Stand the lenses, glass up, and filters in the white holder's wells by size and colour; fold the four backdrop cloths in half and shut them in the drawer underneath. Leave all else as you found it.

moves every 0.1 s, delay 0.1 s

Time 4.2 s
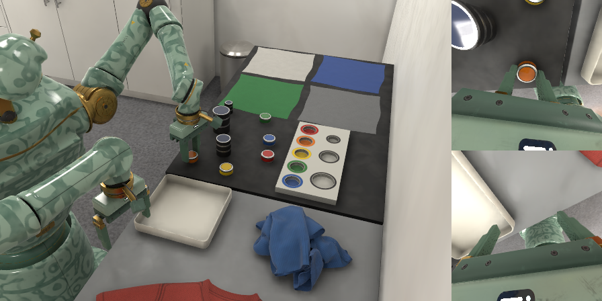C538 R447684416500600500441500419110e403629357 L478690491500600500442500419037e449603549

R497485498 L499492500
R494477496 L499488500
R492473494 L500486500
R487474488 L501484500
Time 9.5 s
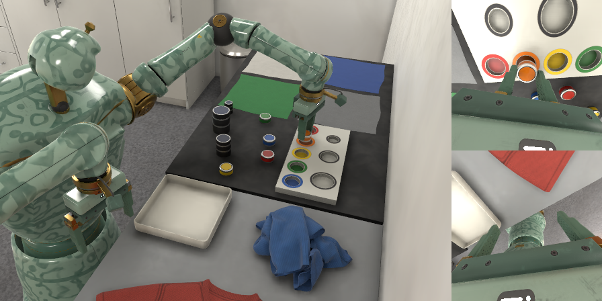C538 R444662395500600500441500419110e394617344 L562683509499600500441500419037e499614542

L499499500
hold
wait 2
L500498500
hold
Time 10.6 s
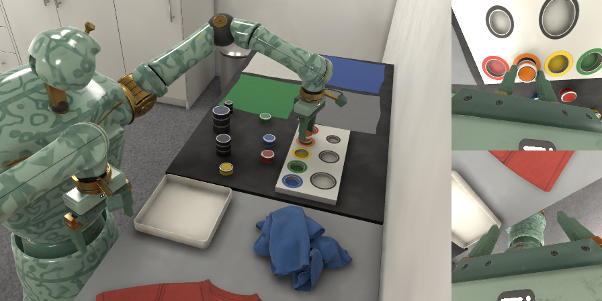C538 R444662395500600500441500419110e394617344 L563684509500600500442500419037e500615542

L499502501
L499502501
L499503500
L500505500
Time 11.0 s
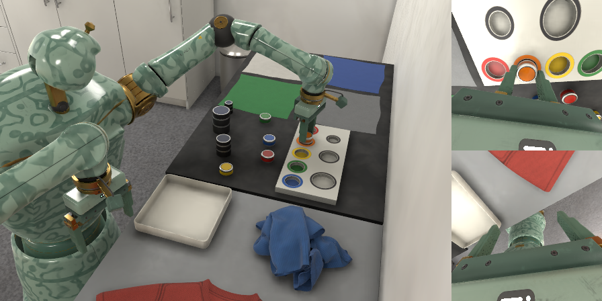C538 R444662395500600500441500419110e394617344 L563685509500600500442500419037e500615542

L500505501
L499503501
L499502500
hold
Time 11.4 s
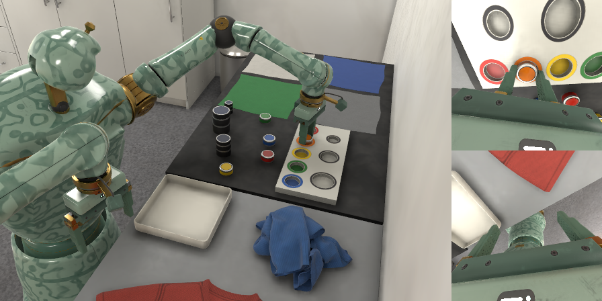C538 R444662395500600500441500419110e394617344 L563687509500600500442500419037e500616542

hold
hold
L499499500500500500513
hold
hold
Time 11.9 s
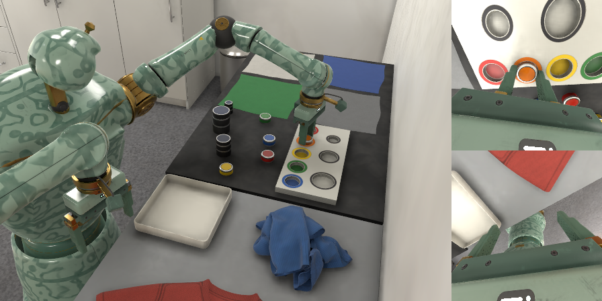C538 R444662395500600500441500419110e394617344 L563687509500600500442500419039e500616542

hold
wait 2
L500491501
L499482501
L498473500
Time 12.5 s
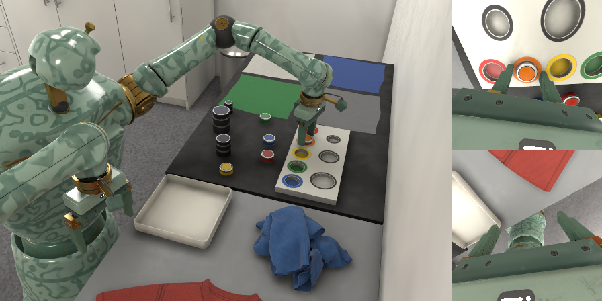C538 R444662395500600500441500419110e394617344 L563685509500600500442500419050e500615542

L495470499500500500503
L485474498
L473481496500500500503
L462490495
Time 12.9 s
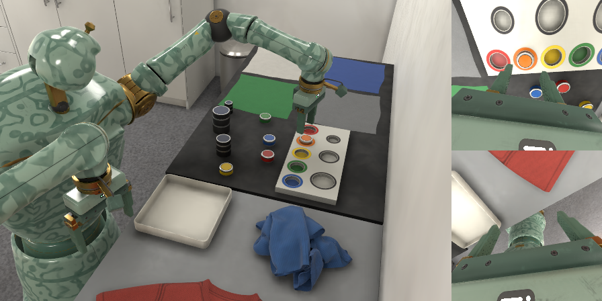C538 R444662395500600500441500419110e394617344 L559674508500600500442500419055e494609545

L456497493500500501503
L453499492
L452500493500500501503
L452500493
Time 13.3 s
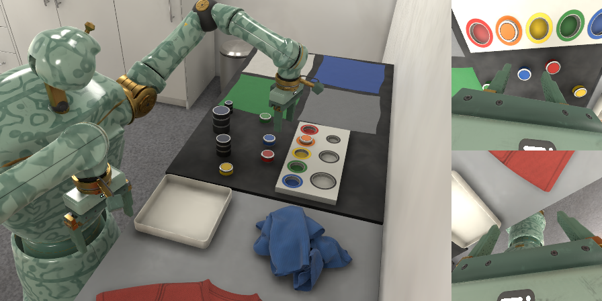C538 R444662395500600500441500419110e394617344 L540672505501600500442501419061e484606554

L452500493500501501503
L452499492
L452499493500500501503
L453500493
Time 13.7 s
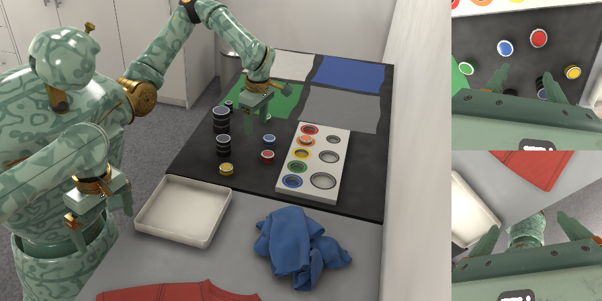C538 R444662395500600500441500419110e394617344 L519672502501600500441501419067e475602559

L456503494
L466511495e492502507
L478519496e503507505
L489524498
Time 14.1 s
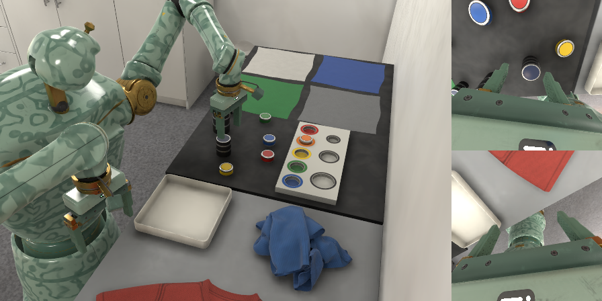C538 R444662395500600500441500419110e394617344 L503676500501600501442501419067e471602562

L495525499
L498520500
L499514500499500500500
L499507500
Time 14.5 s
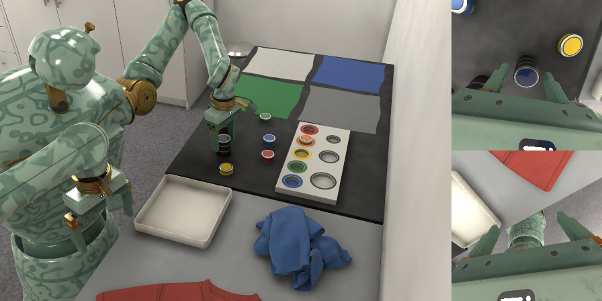C538 R444662395500600500441500419110e394617344 L501685499500600500442500419067e475606562

hold
hold
L500499501500500500497
hold
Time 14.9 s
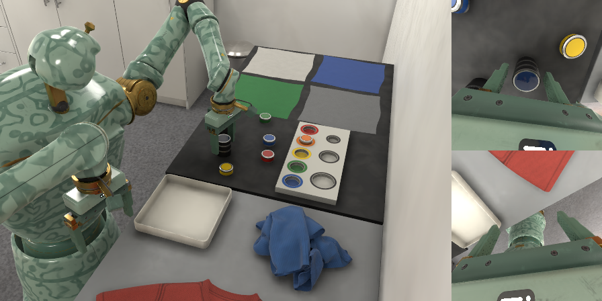C538 R444662395500600500441500419110e394617344 L501687499500600500442500419067e475606562

L500500500500500500497
hold
L499499500500500500497
hold
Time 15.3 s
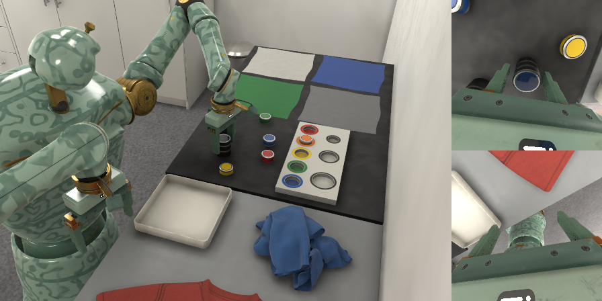C538 R444662395500600500441500419110e394617344 L501687499500600500442500419058e475606562

L499499500500500500497
L500500500
L500500501500500500497
hold
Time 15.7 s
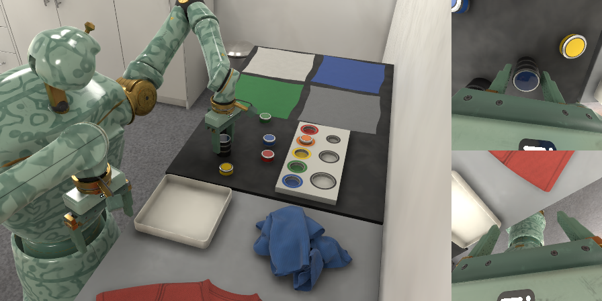C538 R444662395500600500441500419110e394617344 L501687499500600500442500419052e475606562

L499499500500500500497
hold
L500500500500500500497
hold
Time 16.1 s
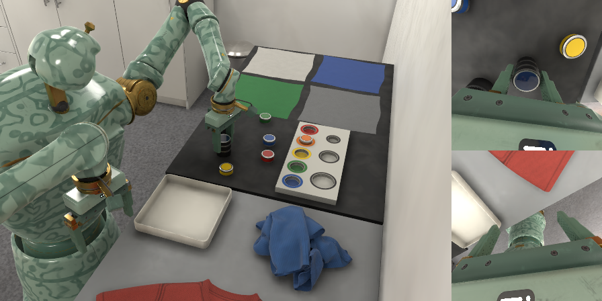C538 R444662395500600500441500419110e394617344 L501687499500600500442500419049e475606562

L499499500500500500497
L499499500
L500499501500500500497
L500499501
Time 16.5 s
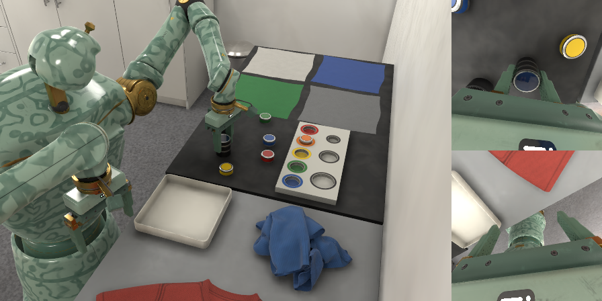C538 R444662395500600500441500419110e394617344 L501687499500600500442500419045e475606562

hold
hold
L499491500
L500482500
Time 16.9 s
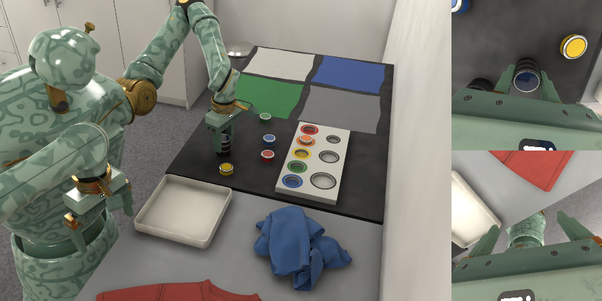C538 R444662395500600500441500419110e394617344 L501685499500600500442500419045e474605562

L504476500
L510475499
L524482497
L538492495
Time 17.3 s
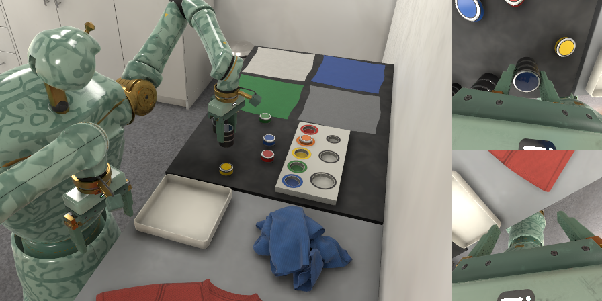C538 R444662395500600500441500419110e394617344 L507676499500600500442500419045e473601560

L544498495
L546500495
L547500495
L547500495
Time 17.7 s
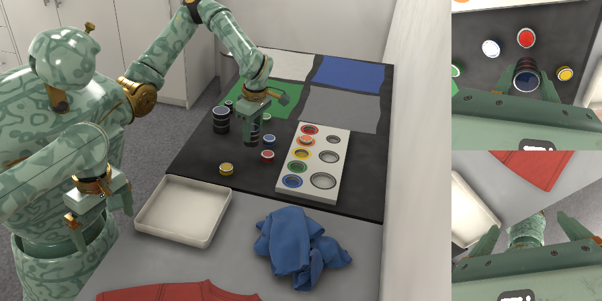C538 R444662395500600500441500419110e394617344 L524676497499600500442499419045e481603554

L547499495
L547499495
L547499495
L547500495500500498500e525514475
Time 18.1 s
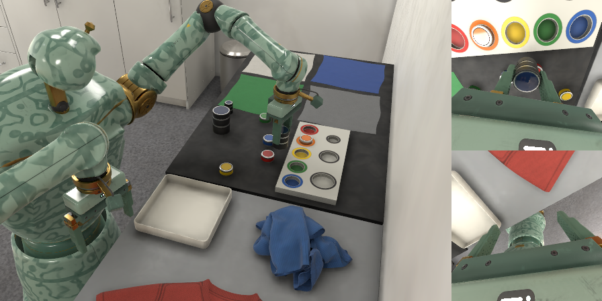C538 R444662395500600500441500419110e394617344 L545675494499600500441499419045e492605544

L547500494e527523477
L547500495e526526475
L545499496e524526472
L540499497e521524469
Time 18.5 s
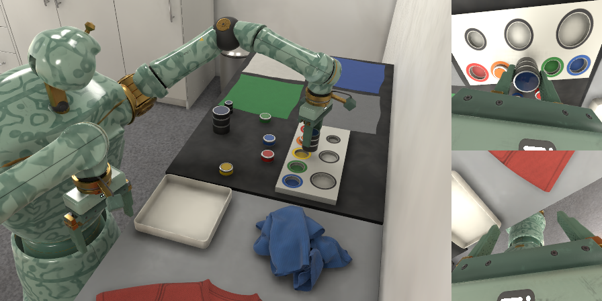C538 R444662395500600500441500419110e394617344 L568675491499600500441499419045e506616529

L531503497e516523473
L521508498e513520480
L511511500e507514493
L503510500e503509500
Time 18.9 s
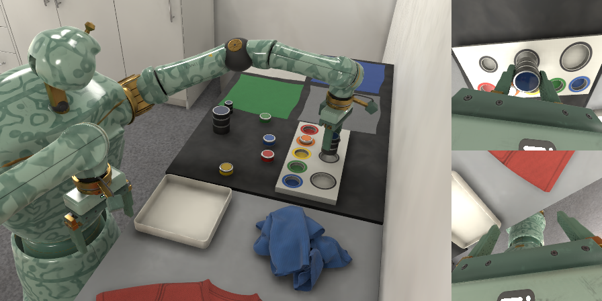C538 R444662395500600500441500419110e394617344 L578678490499600500441499419045e511623520

L500506501
hold
hold
hold
L499500500
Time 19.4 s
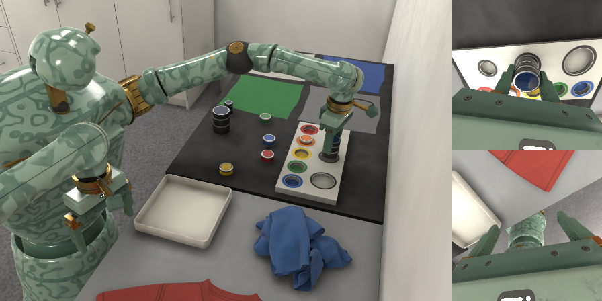C538 R444662395500600500441500419110e394618344 L578680490500600500441500419045e512626520

L498502499
L498502499e501504502
L499501500e503507502
L500502501e502505501
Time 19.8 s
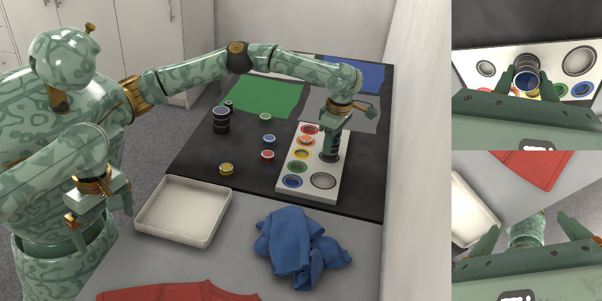C538 R444662395500600500441500419110e394618344 L578681490500600500441500419045e512626521

L499504500
L499505500
L499505500
L499504500
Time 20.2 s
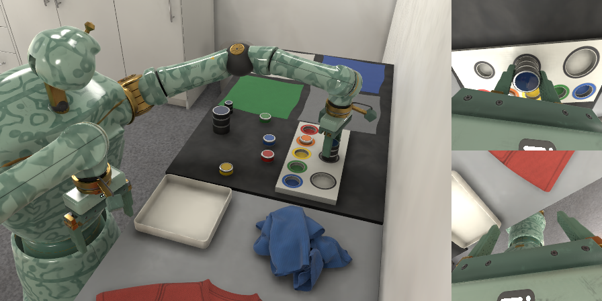C538 R444662395500600500441500419110e394617344 L578684490500600500441500419045e512628522

hold
L499500501
L500500501
hold
hold
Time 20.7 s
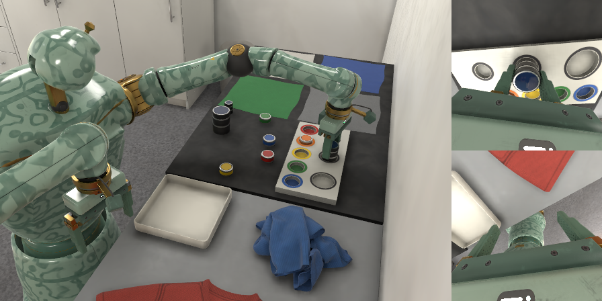C538 R444662395500600500441500419110e394617344 L578685490500600500441500419045e512629522

L500500500500500500515
hold
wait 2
L499499501
hold
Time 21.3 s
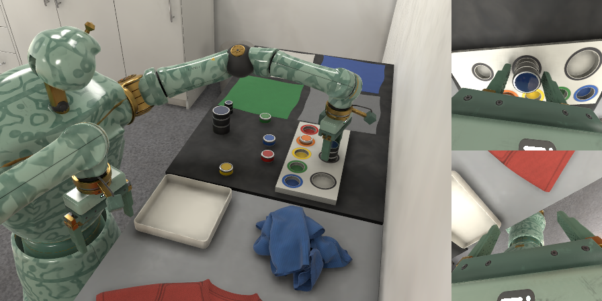C538 R444662395500600500441500419110e394617344 L578685490500600500441500419060e512629522

hold
hold
L500491500
L500482500
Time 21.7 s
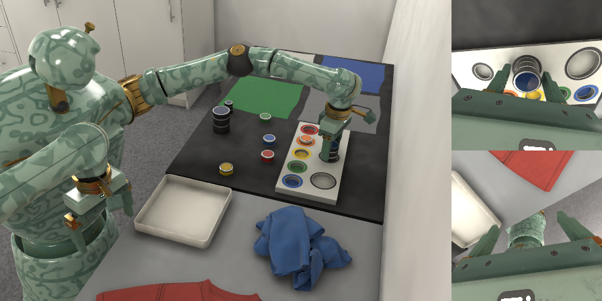C538 R444662395500600500441500419110e394617344 L578684490500600500441500419060e512628522

L499473500e499494496
L496468501e498495500
L489471505
L480478511501500500504
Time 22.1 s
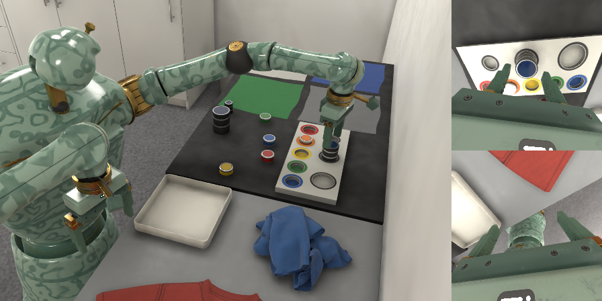C538 R444662395500600500441500419110e394617344 L576672491500600499441500419060e511625523

L470488516
L462496519
L458500521
L457500521499500501504
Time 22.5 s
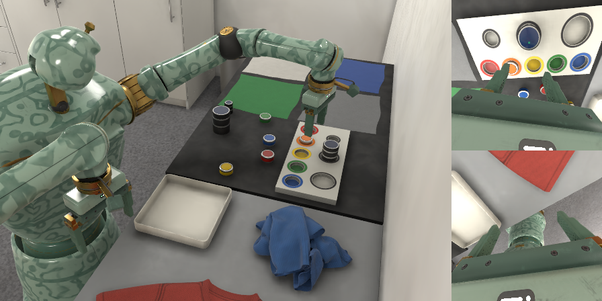C538 R444662395500600500441500419110e394617344 L561668498501600500441501419064e503623543

L457500521e481516541
L458501521e482521536
L458501521e482524532
L460500519
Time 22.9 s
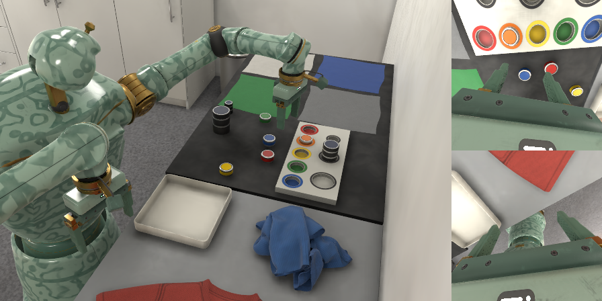C538 R444662395500600500441500419110e394618344 L543668508502600499442500419068e494632560

L475500512
L491501504501500502503e495497504
L498501500e496485500
Le495483500
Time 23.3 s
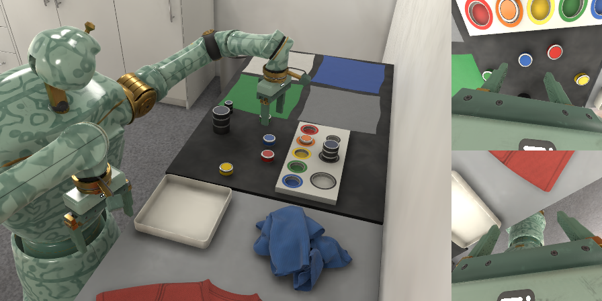C538 R444662395500600500441500419110e394617344 L537669510500600500442500419071e491634564

Le494483500
Le493481500
Le492479499
Le491475497
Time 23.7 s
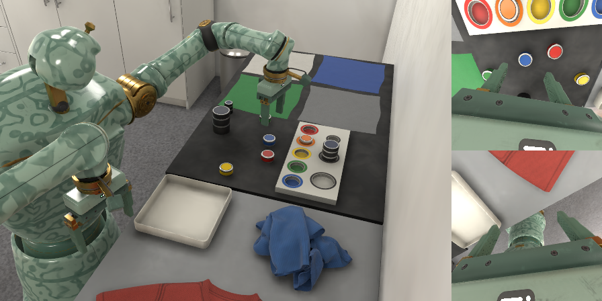C538 R444662395500600500441500419110e394617344 L537669511500600500442500419071e489628564

Le491475496
L488499506e486486505
L471499514500500500503e477499518
L461499519e467501524
